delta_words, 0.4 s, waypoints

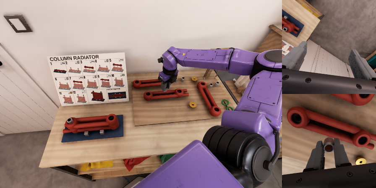R 142 572 502, 0 100 1, 81 -1 59, 24. L -540 234 74, 0 100 0, -84 0 -54, 94. Base. Head -33 52. Camera 695, 0 78 62, 100 0 0

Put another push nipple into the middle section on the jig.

R left 132 up 20 near 91 tipaway 0 close 11 L right 0 tipaway 0 B500500500 E501500
